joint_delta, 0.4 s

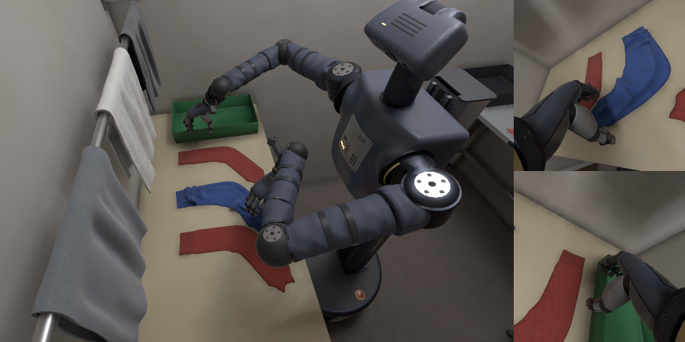R joints 71 72 -79 106 52 -61 57, 561 -387 904, 1 1 -100, 97 -24 1, 63, tips 15 8 124, 21 86 125, 4 86 125, -12 86 122, -28 88 109. L joints 76 5 -101 121 46 -114 133, 370 -25 867, 0 0 -100, -93 -37 0, 89, tips 15 5 124, 21 -99 125, 4 -98 126, -13 -99 121, -28 -99 105. Torso joints 667. Base. Camera 480 480 1636, -12 -64 -76, -98 18 0

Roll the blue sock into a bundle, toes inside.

R503486500494501496496501t500499500i500500500m500500500r500500500l500500500 L508521494516514494525501t500500500i500500500m500500500r500500500l500500500 B500500481
